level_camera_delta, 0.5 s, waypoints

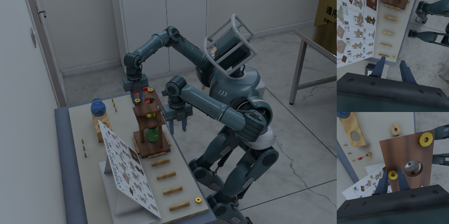R -190 944 1316, 0 100 0, 94 0 33, 25. L -5 914 1059, 0 100 -2, 95 1 32, 41. Base. Camera 1252, -3 61 79, 100 5 0

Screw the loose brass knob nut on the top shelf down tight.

R500500499500531500494 L500499500499500499500 B500500501
